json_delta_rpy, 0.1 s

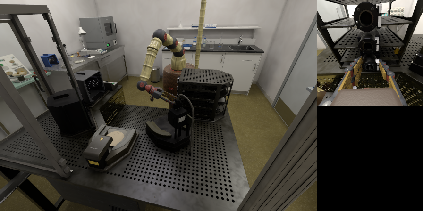R 646 274 298, -31 85 -43, 94 34 -1, 52. Base. Camera 1482 682 882, -69 -46 -55, -54 84 -4

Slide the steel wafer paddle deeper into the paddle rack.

{"arm": {"position": {"x": -2.4, "y": 6.2, "z": 0.0}, "grip": 0.23}}
